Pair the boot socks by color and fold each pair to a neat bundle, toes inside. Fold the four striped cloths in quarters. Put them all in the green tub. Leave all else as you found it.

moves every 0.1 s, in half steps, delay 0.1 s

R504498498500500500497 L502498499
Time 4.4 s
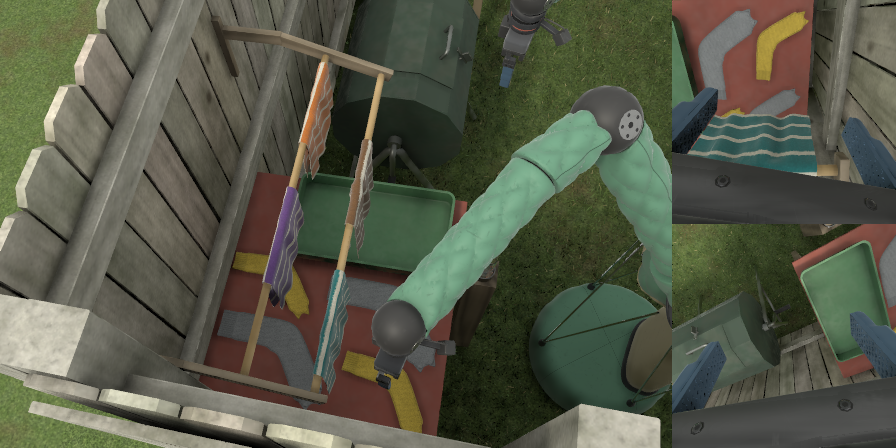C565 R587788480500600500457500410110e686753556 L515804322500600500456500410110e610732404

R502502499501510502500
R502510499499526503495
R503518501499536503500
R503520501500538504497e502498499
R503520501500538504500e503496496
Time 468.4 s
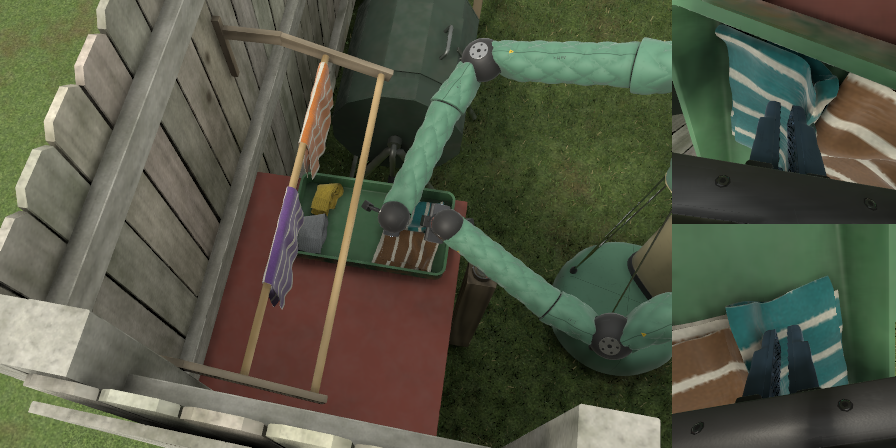C565 R520944461502590543521458588009e588854537 L546944455483587546475541412008e657904354

R499502478504500498496 L498500477503500501496
R497498475503500501500 L498502472502500499500
R496498473 L496500473
R496498473 L497498475
R497498479 L497496479
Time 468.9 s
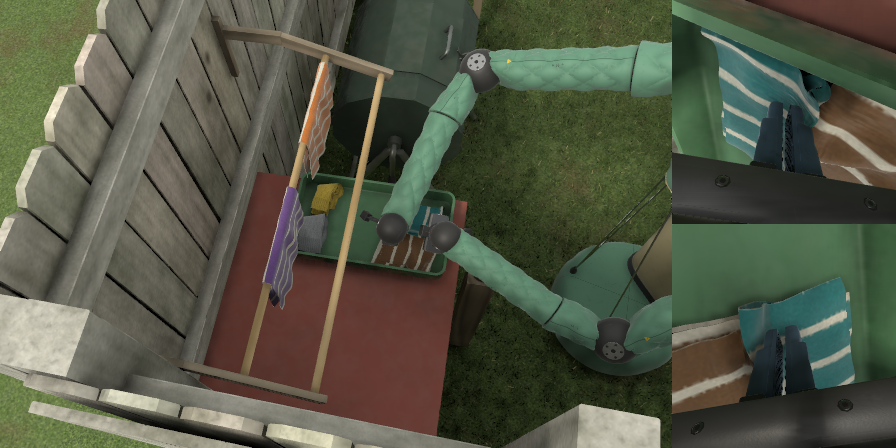C565 R519946456503589545520455587005e586856530 L545947450483586548475543413005e658906351

R499496483 L499496483
R501496488
R502494495500500500504 L502496495500500500504
R503484496496500502500 L503484496496500502500
R505470496490500502505 L504472494491498504504
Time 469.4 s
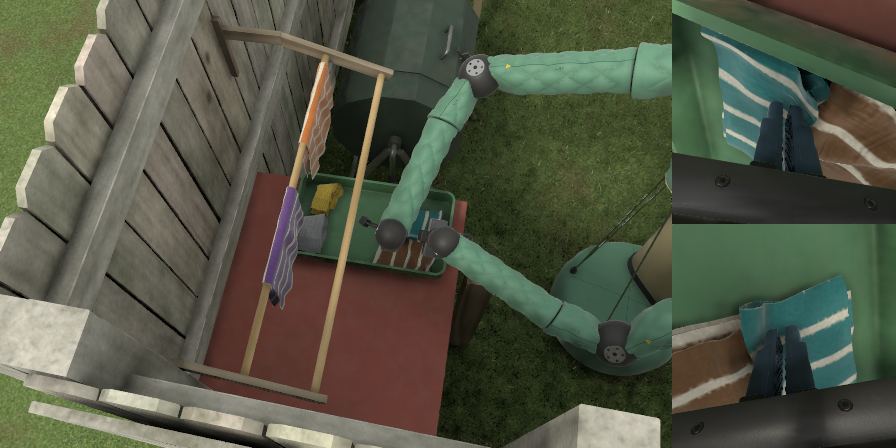C565 R518946452503589545520455587005e585857526 L544946446483586548476543413006e659905350

R505456496488500503500 L504456494489498505500
R504446494488500503509 L506446493488498503510
R502440490485500505500 L506440493485498505500e470462497
R501442488480500505508 L506442489480498505508
R500440491478500504500 L506438489480498505500
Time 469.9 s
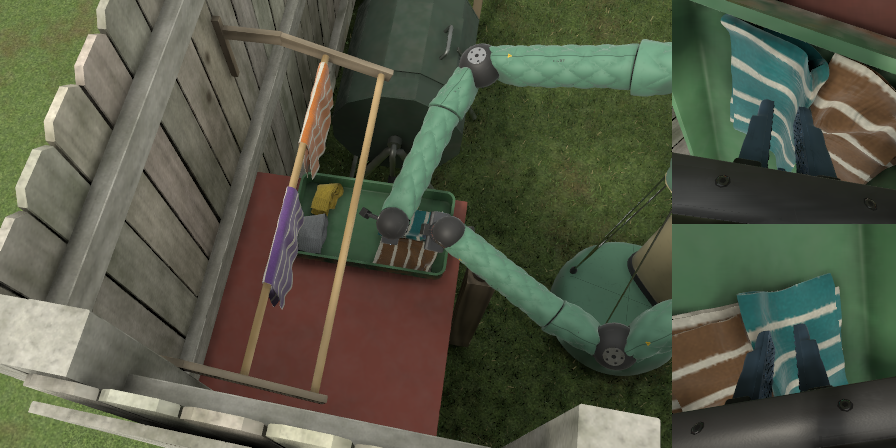C565 R518937451501593538521463591019e586853533 L544938445480589540476535410019e655900346

R499434489478498504509 L506432489478496506509
R501430488478498506500 L507428488478496506500
R501432488478500506500 L507426488480498505500
R501452493 L506452490488498503500
hold
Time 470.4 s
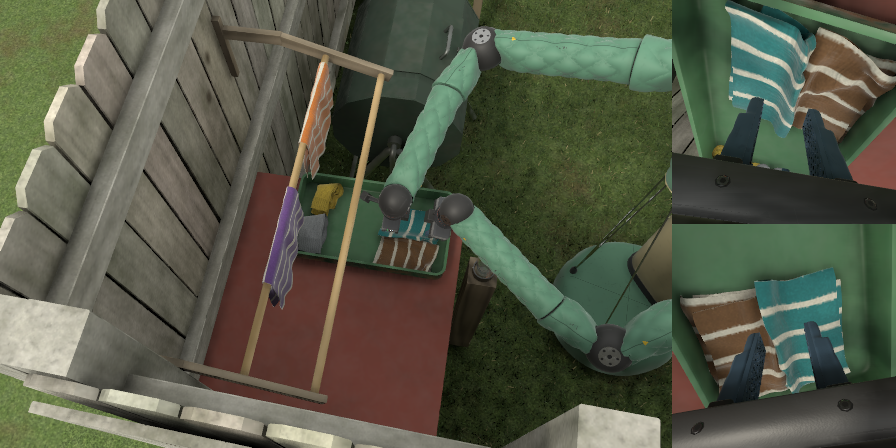C565 R518922448497598519521482596036e589848544 L545921442475594522477517404036e649890343

R503496496500500500500
hold
hold
hold
R509482500499490503503 L495480461493508503500
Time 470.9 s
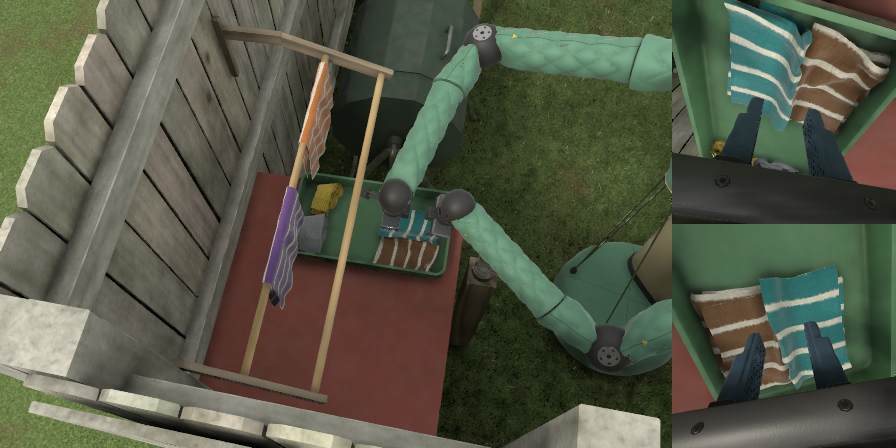C565 R517918447496599515522486597036e589847545 L545918441474595519478513403036e648889343

R515468499498480505500 L485464421488516508503
R519458498497476508500 L479454399487518510500e493454439
R518456496497476508500 L481456398486518509500
R515454495497476508500 L480454406485518509500
R514456498496476506504e503484512 L479454413485518509503
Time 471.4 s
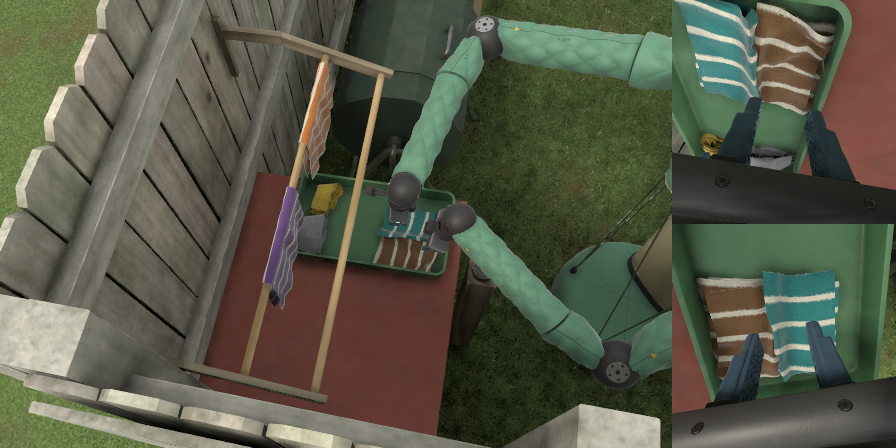C565 R520912448490599512509488599039e591844549 L542912426471595514467504406039e648881330

R516456497496476506500e502484510 L481452423485518509500
R514452498497476508500e502486508 L482450424485518509500
R515448495499476507500e501486506 L486450432486518509500
R514448491499476507500 L487448440487518510500
R514448491504474505500 L490444445487522510500
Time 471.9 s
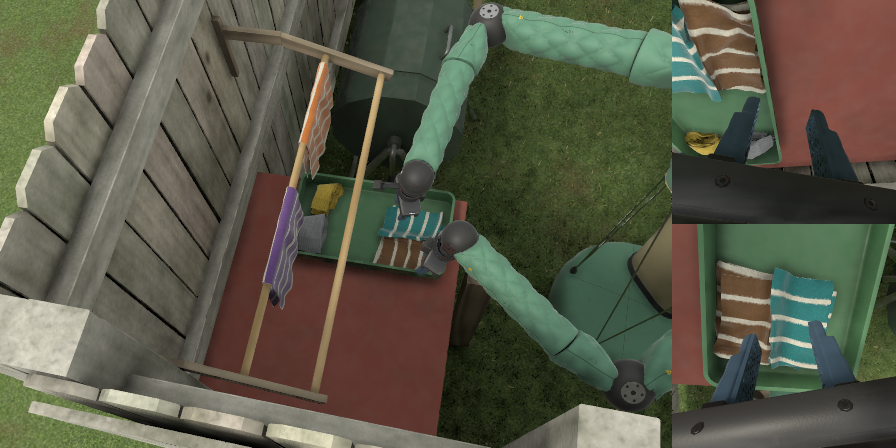C565 R523901447482598507488491599043e593839555 L537900405465594506453489413042e649870317

R512448492511472506503 L491446453488524508503
R511444486514468507500 L490444456490524507500
R511444481514468507500 L489444459490524507500
R509440478514468507500 L489444459490524507500
R510440473516468506500 L488440461490522507500
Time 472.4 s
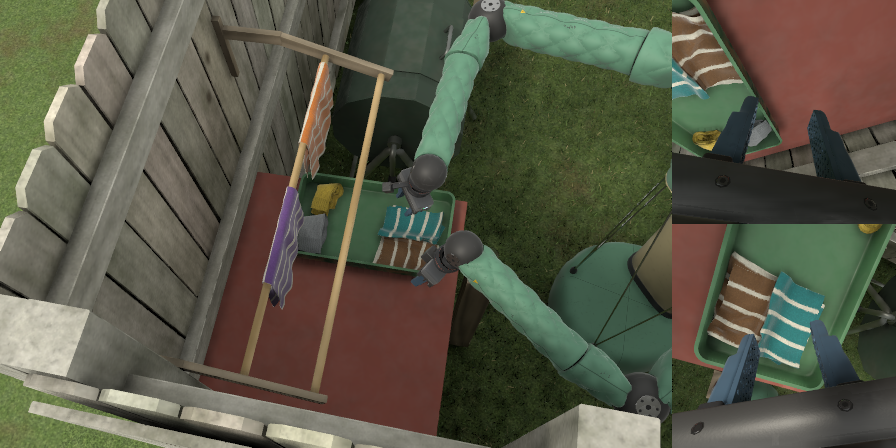C565 R526887444474596508462482590046e592833555 L533885391459591504436475427045e651860308

R507436468516468506500 L489438463490524507500
R508436465514468507500 L489436463490524507500
R506436466514470507500 L491438467490524507500e495460489
R506436466514470507500 L488436470490524507500e494460492
R505432464516468506500e479468459 L489434472490524507500e493460494
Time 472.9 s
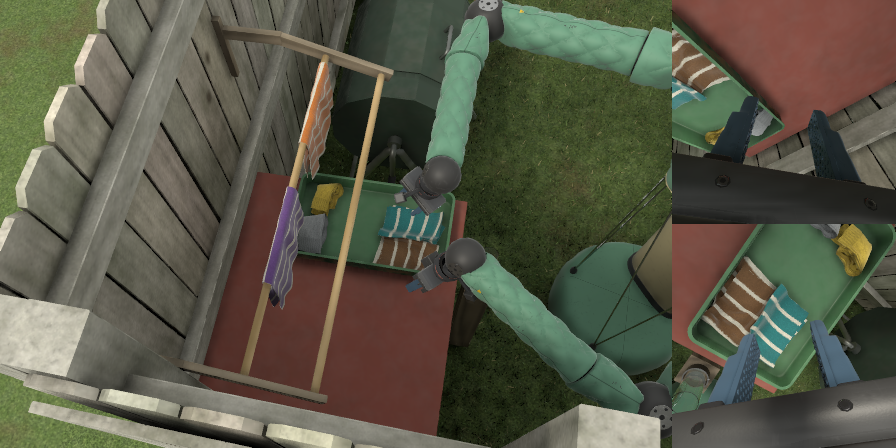C565 R527871436465593512440468573046e588827549 L530871381455589505424465445045e651850301

R504432467516468506500e480466463 L490434474490524507500e492462497
R503430468514468507500 L490432478491524509500
R503430468514468507503 L489430481491524509503
R502426472514468507500 L491428485490524507500
R502424477514468507500 L490426489490524507500
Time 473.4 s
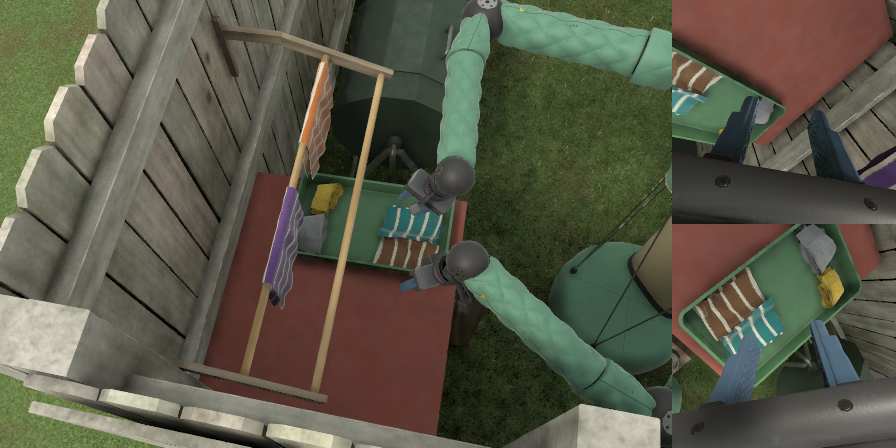C565 R527855428456589513424456548049e585817542 L526854375451587508417456467045e652839297

R501424484514468507500 L491426495490524507500
R500422487515470508500 L492424497490522507500
R497420493511474508500 L491420500491514509500
R491416495506480508500e499468494 L487416501490508511500
R481412502502484510500e500464491 L482414504488504512500
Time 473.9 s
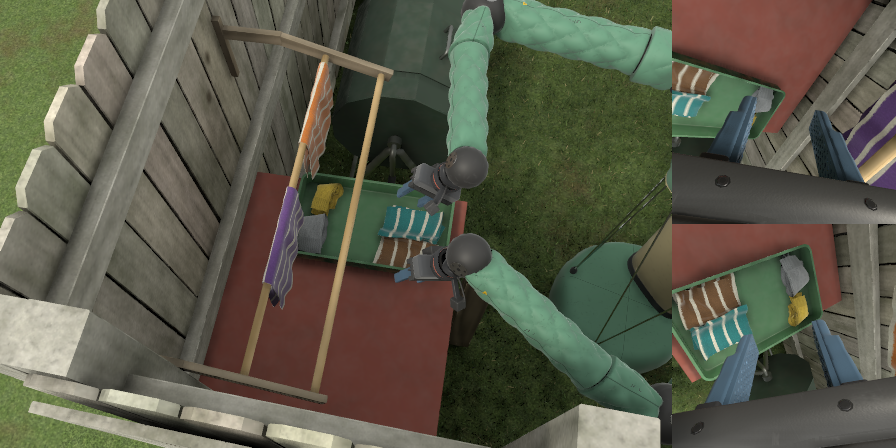C565 R527835424447584510418446520049e584808540 L523835374447584510415448487048e650829298

R472410502502484510500 L478412504488502512500e477442531
R463408506502484510500 L476408505490502511500
R459404506502484510500 L474404506490502511500
R454402506502484510500 L471402509487504510500
R458404504502484510500 L473404508489504510500
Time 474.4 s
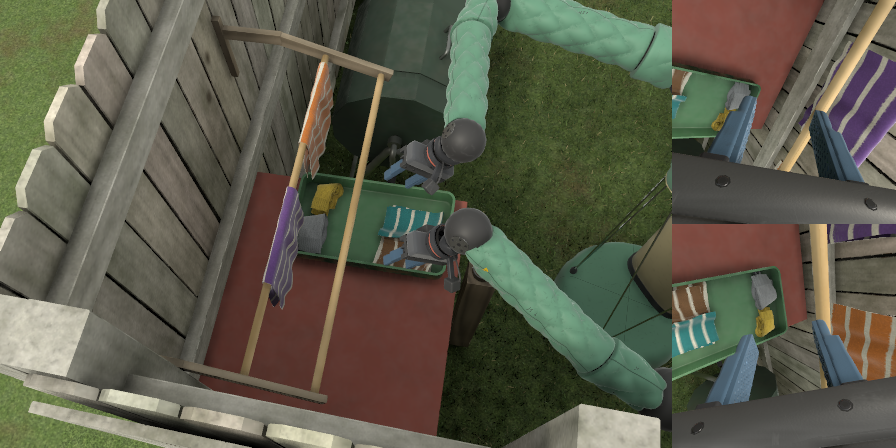C565 R518813425439579504421439507049e586799541 L516813375439579503421439495048e646813303

R475436503 L485436505493502508500
L497472499
hold
hold
R504496498
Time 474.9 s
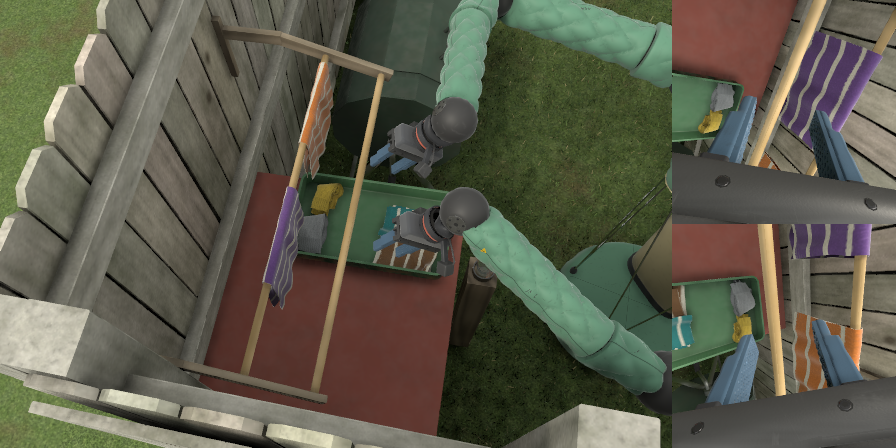C565 R512800426436577500423436501049e586794540 L512800376436576499424436501048e643805308

hold
B501497497
B504489488
B508478476
B511469466
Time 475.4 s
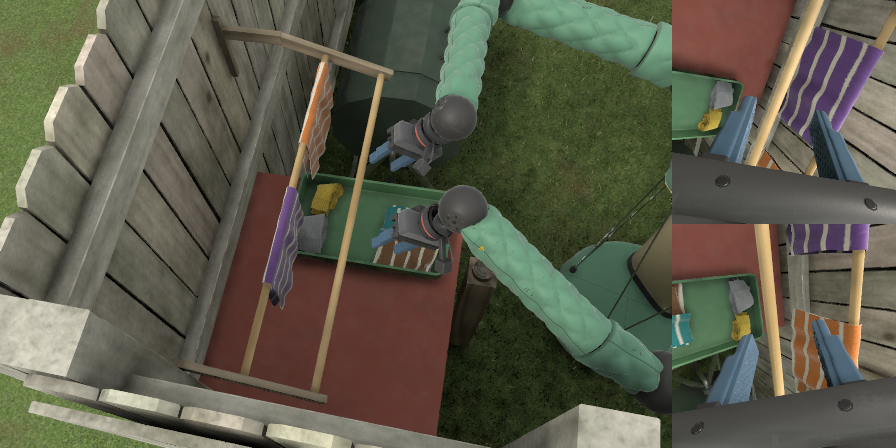C565 R511800428436577501423436501049e586794544 L511800378435576500424435501048e640805311

B512462459
B513458454
B513460456
B511467464
B508476473
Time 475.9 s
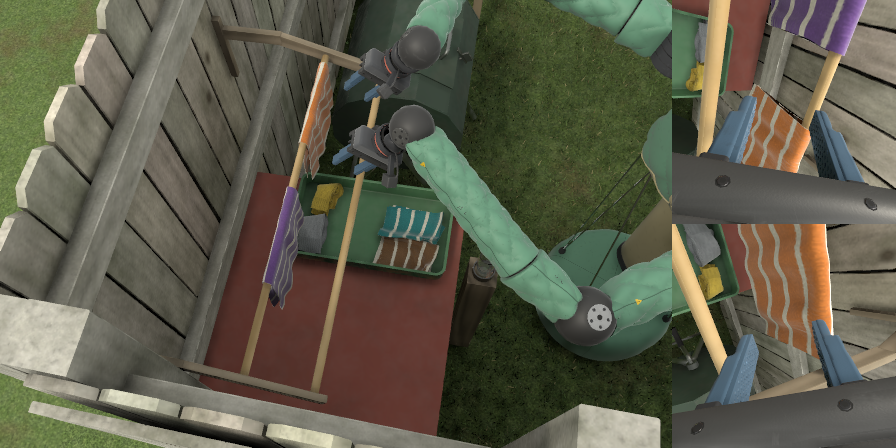C565 R497801482437577510424436513049e590795582 L489801433437577509424436513048e610805344

B504487486
hold
hold
hold
hold
